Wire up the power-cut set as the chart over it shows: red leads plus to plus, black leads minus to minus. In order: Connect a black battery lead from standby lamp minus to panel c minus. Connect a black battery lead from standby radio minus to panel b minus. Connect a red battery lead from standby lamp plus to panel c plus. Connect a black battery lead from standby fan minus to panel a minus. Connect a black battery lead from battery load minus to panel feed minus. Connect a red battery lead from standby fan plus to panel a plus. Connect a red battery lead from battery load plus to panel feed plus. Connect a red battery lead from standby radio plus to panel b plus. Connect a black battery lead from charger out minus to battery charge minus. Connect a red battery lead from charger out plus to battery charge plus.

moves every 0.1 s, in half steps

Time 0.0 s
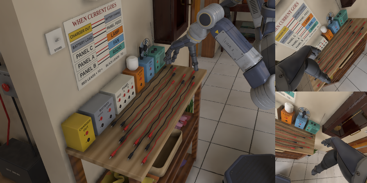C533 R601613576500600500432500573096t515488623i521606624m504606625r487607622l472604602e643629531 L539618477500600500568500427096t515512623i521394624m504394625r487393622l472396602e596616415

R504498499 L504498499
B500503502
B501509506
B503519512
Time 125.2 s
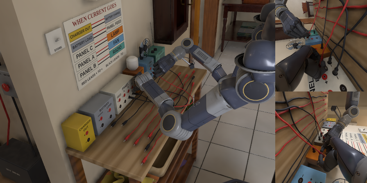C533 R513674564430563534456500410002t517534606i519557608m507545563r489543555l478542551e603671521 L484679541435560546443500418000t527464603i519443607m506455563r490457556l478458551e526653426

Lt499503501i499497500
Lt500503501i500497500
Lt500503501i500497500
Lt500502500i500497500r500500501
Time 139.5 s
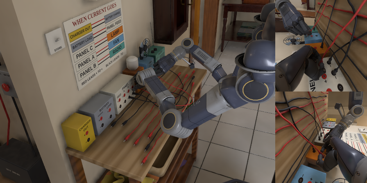C533 R513674564430563534456500410002t519534607i519556607m507545563r489543555l478542551e603671521 L485679540436569534453500412002t519466606i518443609m507455563r490457556l478458551e526652428

L494498497
hold
hold
hold
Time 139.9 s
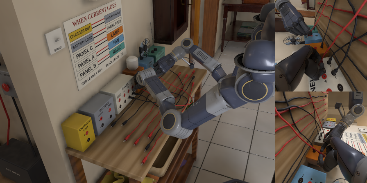C533 R513674564430563534456500410001t517535606i520557608m507545563r489543555l478542551e603671521 L485679540436569534453500412002t519466606i518443609m507455563r490457556l478458551e526653428

hold
L488498499
L485498501
L481498503
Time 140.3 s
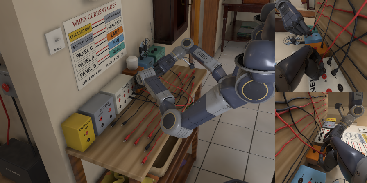C533 R513674564430563534456500410001t517535606i520557608m507545563r489543555l478542551e603671521 L485679540436569534453500412002t519466606i518443609m507455563r490457556l478458551e526652428

L480498504
L479498502
L480498501
L485498501
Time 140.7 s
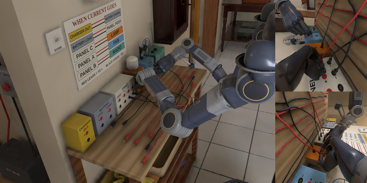C533 R513674564430563534456500410000t517536606i520557608m507545563r489543555l478542551e603671521 L485679540436569534453500412002t520466606i518443608m507455563r490457556l478458551e526652428

L489498501
L491500500
hold
hold
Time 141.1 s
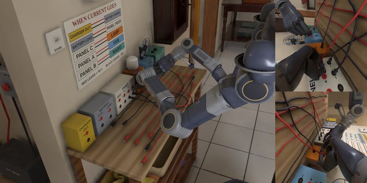C533 R513674564430563534456500410001t517535606i520557608m507545563r489543555l478542551e603671521 L485679540436569534453500412002t520466606i518443608m507455563r490457556l478458551e526652428

L493500499t500489495i502511494
L496498500t500500499i500501500
L499498498t500502500i500499500
Rt503509495 L503496496t500503500i500497500
L510488493t500504501i500496500
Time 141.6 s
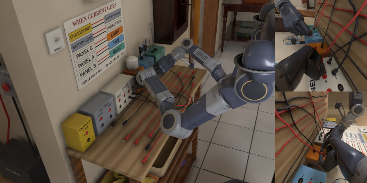C533 R513674564430563534456500410001t517535606i520557608m507545563r489543555l478542551e603671521 L485679540435568534453500412004t520468606i518442608m507455563r490457556l478458551e527653428

L515480490500498500500t500504500i500496500
L517476480501492497500t499501500i499496500m500501503r500501502l500501502
R500498496 L511476469501482497500t498499500m500501506r500501504l500501503
R489502483499500494500 L500484462503472496500m500500507r500503505l501503504e511516483
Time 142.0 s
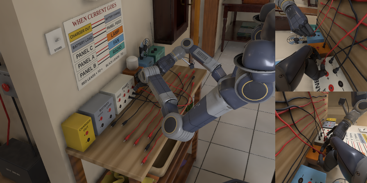C533 R513674564430563534456500410001t518535606i520557608m507545563r489543555l478542551e603671521 L487675536434569530459501409009t519470606i518437608m507456566r490458558l478459552e528655425

R476508472496500488500 L491492457502466495500m500500506r500501506l501501505e515518485
R465512468494500485500 L486496456502464495500m500500505r500500504
R461518469491500482500 L486496456502462495500m500501504r500500504l500500503
R467518484493502486500 L487498455502462495500m500500502r500500502
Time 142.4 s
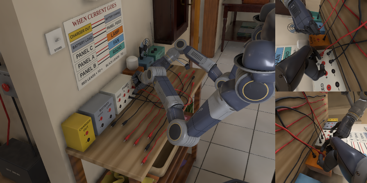C533 R506677558438572531456500410001t518535606i520557608m507545563r489543555l478542551e599669522 L484674526431572513485504401008t518469606i518436608m507456573r490459564l479460557e532660423

R477516499494500489500 L487496455502462495500m500500501r500500502l500500502
R485512506496500493500i501491494 L487496455501462493500
R491508505498500496500 L486496456501462493500r500500501
R496504502i500491494 L486496456502464495500
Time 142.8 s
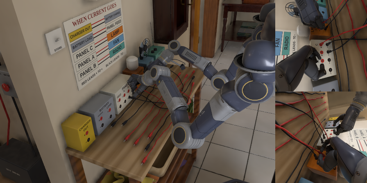C533 R502681558442577529456500410001t518535606i520557608m507545563r489543555l478542551e595667524 L481673515434575495514505401008t518469606i518436608m507457574r490459566l478461559e536663423

L485496454502464495500
L486498456502462495500
L484498456500462496500
L485502458499464494500
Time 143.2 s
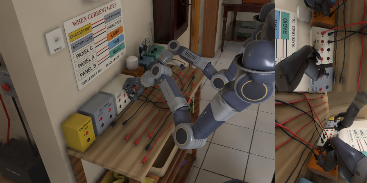C533 R502681558442576528456500410002t519534607i518557608m507545563r489543555l478542551e595667525 L478673505441578478541505409008t518469606i518436608m507457574r490460566l478460559e538664424

L485504458502462495500
L486510460502462495500
L485516463502464495500
L484522465502464495500
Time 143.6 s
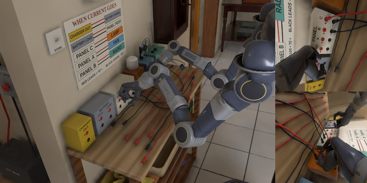C533 R502681558442576528456500410002t519534607i518557608m507545563r489543555l478542551e595667525 L475676496453581464565504424008t518469606i518436608m507457574r490460566l478460559e538663426

L486528469501462493500
L487532471501462493500
L488534473502464495500
L491528478501472497500
